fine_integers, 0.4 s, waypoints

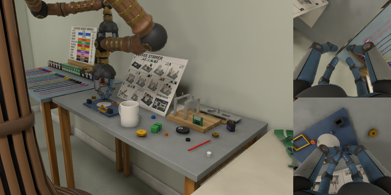R 432 78 48, 0 1 -100, 95 32 0, 7, tips 0 -13 178, 13 0 178, 0 14 178, -14 0 178. L 637 307 267, 0 0 -100, -100 6 0, 42, tips 0 31 179, 31 0 179, 0 -31 179, -31 0 179. Base. Camera -281 -1000 452, 66 68 -31, 72 -69 1
43162,7815,4764,-18299,-25471,-50,749,0,-1314,17812,1272,-28,17809,-49,1395,17780,-1444,1,17803,63742,30728,26669,21581,-22803,18,4179,0,3074,17872,3068,-1,17857,0,-3064,17855,-3074,2,17856,0,0,0

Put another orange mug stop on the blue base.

43266,7586,4700,-18388,-25458,-73,0,0,-481,17349,-60,46,17051,-102,194,17078,-59,-19,17029,63739,30693,26682,21599,-22769,-111,4213,0,3129,17907,3121,-1,17848,0,-3115,17845,-3118,2,17845,75,5,0
